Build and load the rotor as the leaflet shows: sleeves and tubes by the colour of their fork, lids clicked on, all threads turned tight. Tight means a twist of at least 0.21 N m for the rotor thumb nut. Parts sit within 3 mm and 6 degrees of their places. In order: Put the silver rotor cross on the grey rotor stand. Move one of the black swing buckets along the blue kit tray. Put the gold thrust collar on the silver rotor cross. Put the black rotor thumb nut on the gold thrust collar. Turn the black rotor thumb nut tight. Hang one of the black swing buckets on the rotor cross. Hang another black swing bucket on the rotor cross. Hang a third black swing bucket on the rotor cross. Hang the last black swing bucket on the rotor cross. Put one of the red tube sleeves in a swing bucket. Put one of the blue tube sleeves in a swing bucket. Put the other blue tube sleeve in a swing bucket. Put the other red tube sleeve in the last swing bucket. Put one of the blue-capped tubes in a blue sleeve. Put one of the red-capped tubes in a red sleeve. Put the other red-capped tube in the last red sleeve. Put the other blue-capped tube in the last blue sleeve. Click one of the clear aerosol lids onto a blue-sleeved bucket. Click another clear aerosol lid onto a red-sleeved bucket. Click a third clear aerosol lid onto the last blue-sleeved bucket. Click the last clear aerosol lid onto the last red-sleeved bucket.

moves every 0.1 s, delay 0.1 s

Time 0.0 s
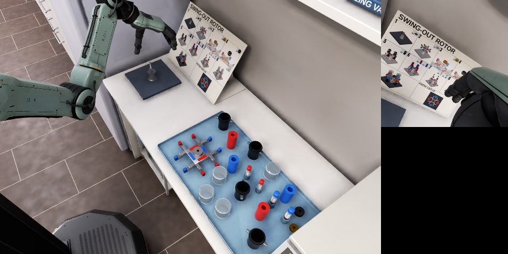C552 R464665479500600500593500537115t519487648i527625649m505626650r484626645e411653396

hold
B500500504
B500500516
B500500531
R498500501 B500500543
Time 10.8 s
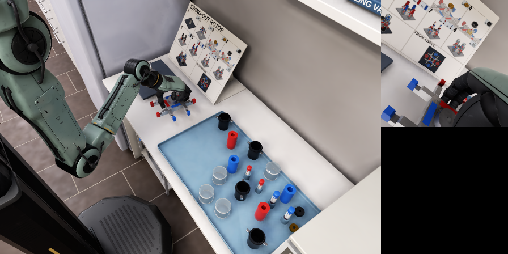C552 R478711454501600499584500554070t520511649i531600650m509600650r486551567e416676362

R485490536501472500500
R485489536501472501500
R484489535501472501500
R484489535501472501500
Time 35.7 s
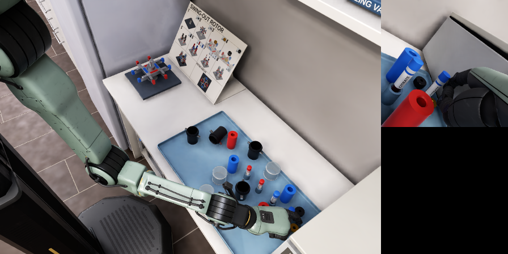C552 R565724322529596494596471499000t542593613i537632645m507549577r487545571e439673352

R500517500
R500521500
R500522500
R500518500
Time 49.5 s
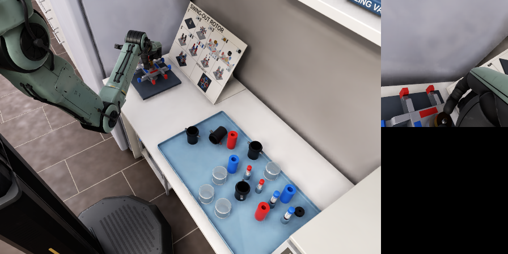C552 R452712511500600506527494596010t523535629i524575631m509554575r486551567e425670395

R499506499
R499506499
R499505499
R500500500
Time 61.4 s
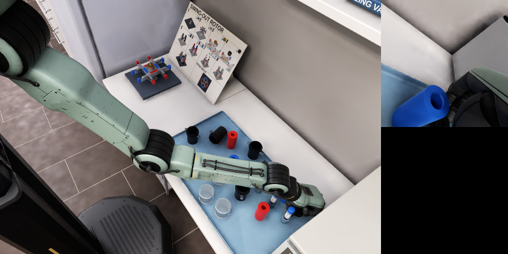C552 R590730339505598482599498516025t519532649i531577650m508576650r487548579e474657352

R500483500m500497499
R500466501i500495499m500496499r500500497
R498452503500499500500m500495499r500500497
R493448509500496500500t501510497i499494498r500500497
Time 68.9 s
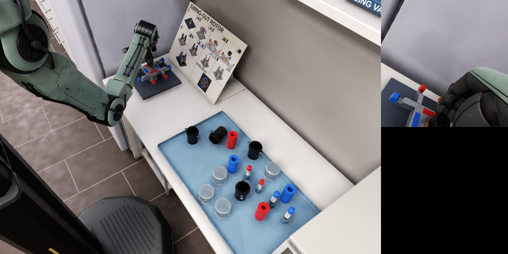C552 R451706510514599504481498598023t519534649i531577650m508576650r487552567e427669399

R501500501500531500500
R501500501500531500500
R501501501500532499500
R501501501500532499500
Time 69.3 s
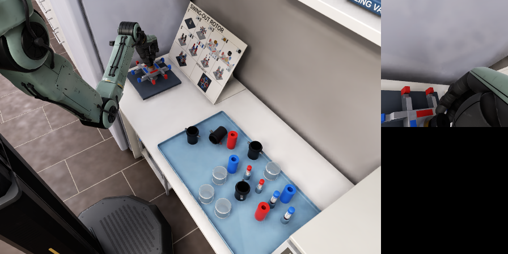C552 R451706510514599497529498596023t520534649i531576650m508576650r487552567e422669400

R501500501500532499500
R501501501500534499500
R502501501500536500500
R502500501500533500500
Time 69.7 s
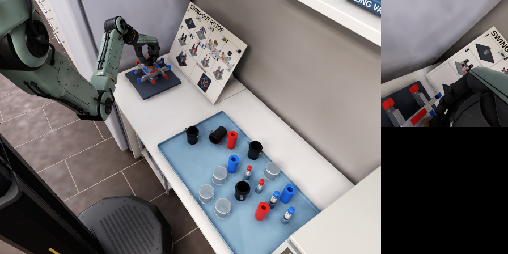C552 R451706511512599492567498574023t519534649i531576650m508576650r487552567e420666406

R501500501499519499500
hold
hold
Rt502511497i499495498m500496498
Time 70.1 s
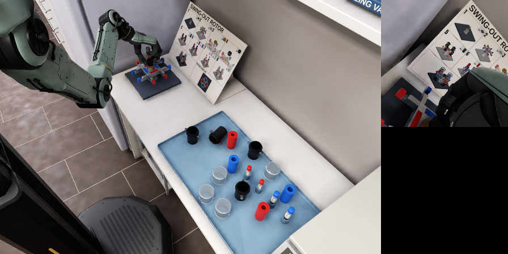C552 R451706511509599488587498550023t519533649i530575650m508576650r487552567e418662414

Rt500503500i500498500m500499500
Rt500499500i500501500m500501500
R501501499500497501500
R501501499499484504500i500501500m500501500
R501501499498471507500t500499500i500501500m500501500
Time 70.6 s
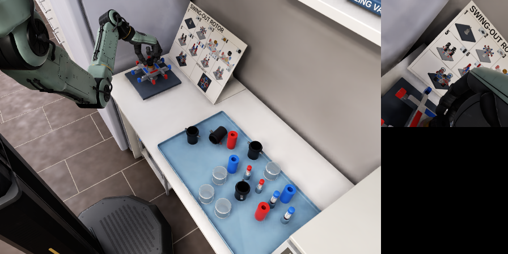C552 R451706511509599488584499554026t519531649i531577650m508577650r487552567e419663411

R501500499497466509500t500497500i500503500m500504500
R501500500496466508500t500494500i500508500m500508500r500498504
R500500501495466507500t500494499i499510499m500508500r500499506
R500500501494466507500t500497499i500507499r500499506
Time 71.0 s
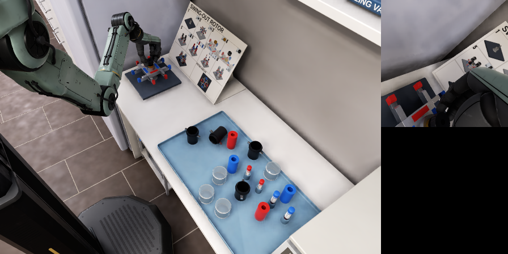C552 R452706510504599486552510585034t519528649i531581650m508581650r487551568e423665408

R500500502493466506500i500502500r500499506
R500500502492466506500t501500500m500501500r500499505
R500501502491465505500r500498505
R499501502491463503500i500499500r500499503
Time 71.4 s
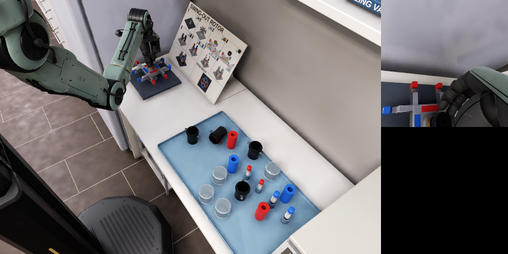C552 R452706510505597477502523597043t519525648i531588650m508586650r487549577e430661413

R498500502491462501500
R498500500494461500500
R498500499498461501500
R499500498500461501500
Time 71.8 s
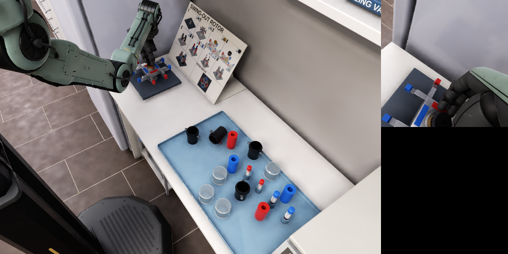C552 R452707511520594471448535578043t520525648i531587650m508587650r487548580e435652425

R499499498501461500500
R499499498500461500500
R499500498500460500500
R500500498500460500500
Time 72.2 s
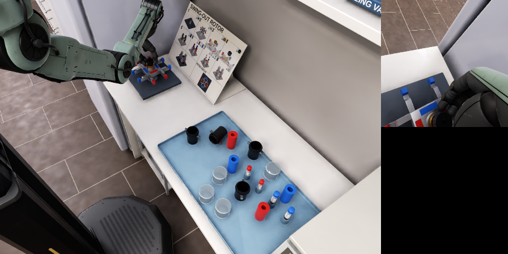C552 R452707511533594490410534527043t520525648i531587650m508587650r487548580e437646431

R500500497500459500500
R501499497500459500500
R500500497499460500500
R501499498499460500500
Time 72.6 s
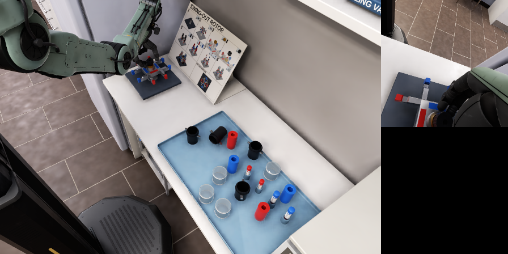C552 R452707510532594512411534469043t520525648i531587650m508587650r487548580e436642436

R502500499500461500500
R501500499500473500500
hold
R500499500500498500500
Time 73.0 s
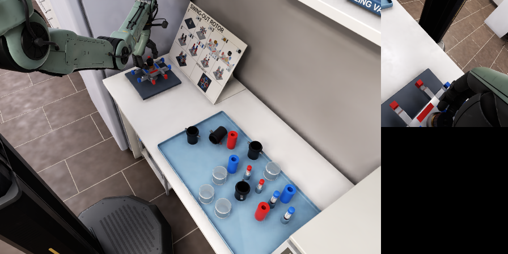C552 R452707510523594525436534431043t520525648i531587650m508587650r487548580e434641437

R500500500500500500500
Rm500499500
Rt500503500i500496500m500496500
Rt500504500i500495500m500495500
Rt500504500i500495500m500495500
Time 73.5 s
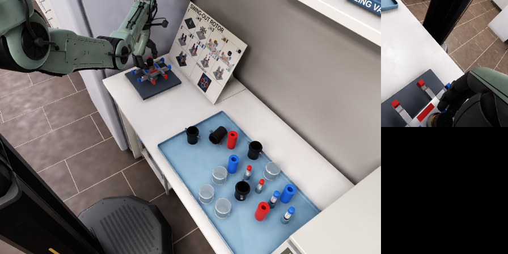C552 R452707510523594525436534431041t520526648i531586650m508585650r487548580e434641437

R500500500500501500500t500503500i500495500m500495500
Rt500503500i500495500m500495500
Rt500503500i500495500m499500500
Rt500503501i500500499m500501500
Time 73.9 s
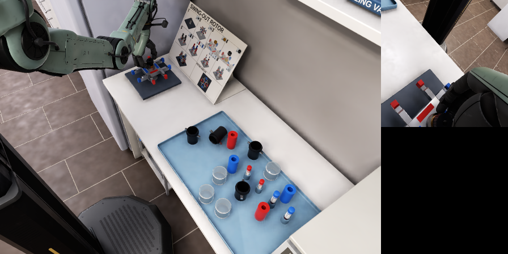C552 R451707510523594525435534432030t520530648i531579650m508580650r487548580e434641437

R501499501500501500500t500499500i500499499m500498499
R500499501500513500500t500505499i499495499m500494499r500500499
R499500502500529500500t500511497i499492499m500492498r500500496
R499499503500538500500t501515496i499490498m499490497
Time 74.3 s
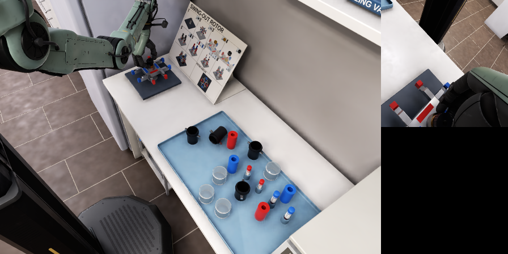C552 R452707510527594521426534442027t520533648i531578650m508580650r487548579e435641437

R500499503500540500500t501515496m499490496r500500496
R500499503501540500500r500500497
R500499503501540500500i498491497r500500497
R501498504501541500500r500501497
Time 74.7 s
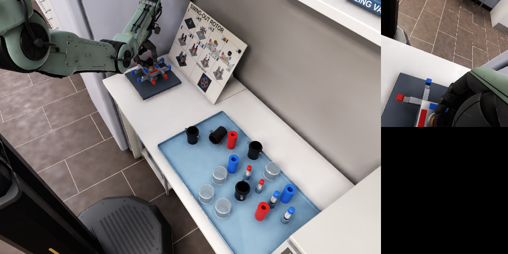C552 R451707510534594502406534494024t520535648i531577650m508579650r487549574e437644433

R501499504501541500500r500501497
R502499504501541499500
R503498503501541499500r500501497
R503498503501540500500
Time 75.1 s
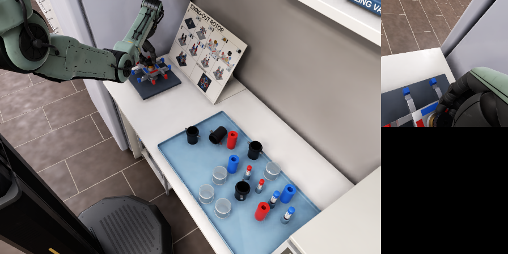C552 R451707510529594481421535551024t520534648i531578650m507579650r487550570e436650427

R503498503501539500500
R504498502500539499500m500492497r500502499
R504498502500539499500
R504499502501538499500
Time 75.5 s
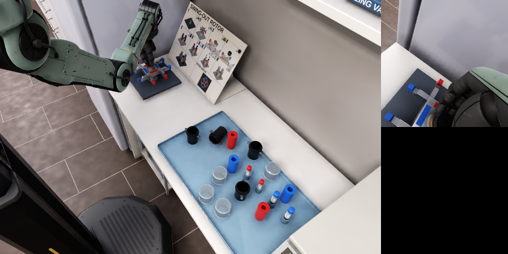C552 R451707510513594468464535586025t520534648i531577650m508578650r487552568e434654423

R505498501501538499500
R505498500500539499500
R505499500500539499500
R505498500500538499500
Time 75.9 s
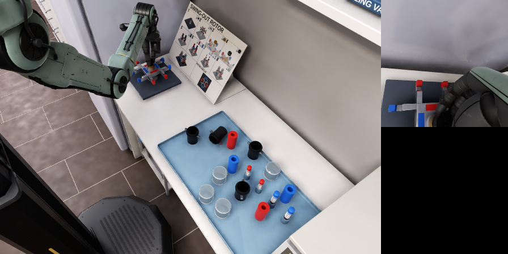C552 R451707511493594466518535592024t520534648i531577650m508578650r487552568e431657419

R504498499500538499500
R504498498500539499500
R504498498500539499500
R504498498500539499500
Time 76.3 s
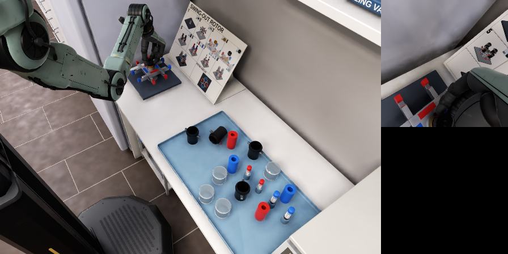C552 R451707511475594476567534566024t520534648i531577650m508578650r487552568e429658419

R504498497500538500500
R503498497499538500500
R503498497499539499500
R502498497499539499500
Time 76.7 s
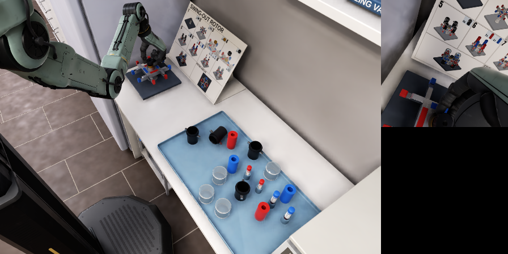C552 R452707511466594494592535518025t520534648i531577649m508578650r487552568e427656421

R501498496499538500500
R501498496499538500500
R501498496499538500500
R500498497499530500500
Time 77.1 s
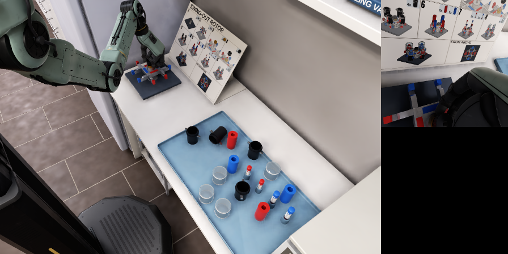C552 R452707511468594514586535463025t519533648i531576649m508578650r487552568e427652426

R500498498500514500500
R501498498500503500500
Rt502509498i499494499m501495498
R501498499t502511497
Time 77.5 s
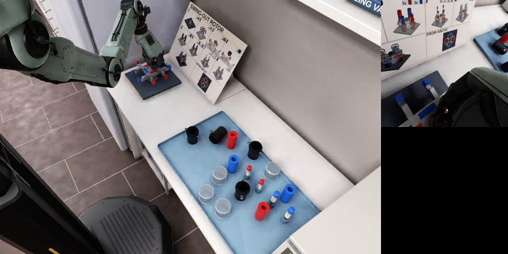C552 R452707511472594520577534447024t519533648i531576649m508578650r487552568e427651428

R500499499500500500500t502512497i499493498m500494498
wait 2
Ri498493498
R500500500
hold
R500499499
hold
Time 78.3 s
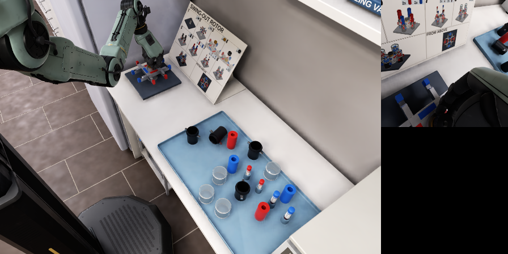C552 R452707511472594520577534447025t519533648i531576650m508578650r487552568e427651428

Rt501509498i499495499m500496499
Rt500503500i500499500m500499500
R501498499500499500500t500499500i500501500m500501500
hold
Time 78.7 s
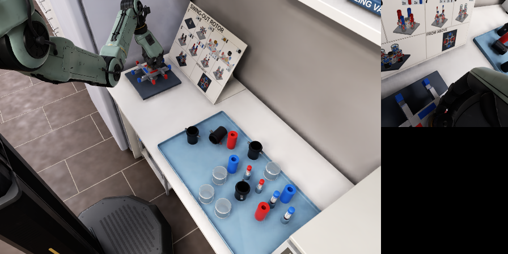C552 R452707510472594520577534447026t519532648i531577650m508579650r487552568e427651428

R500499500500496500500m500501500
R500499501500482500500t500500499i500501500m500501500
R501499501500468500500t500497500i500503500m500504500
R501499501500463500500t500493500i500509499m500508499r500498504
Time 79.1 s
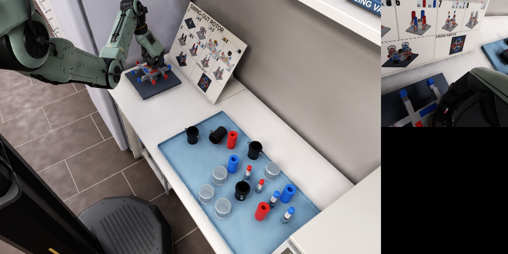C552 R452707511468594513586534463030t520530648i531579650m508580650r487552568e427652427

R501500502500462500500t500493501i500508500m500506500r500499506
R500500503500462500500t500497500i500505500m500503500r500499506
R500500502500462500500r500499506
R499500502501462500500t500501500r500498505
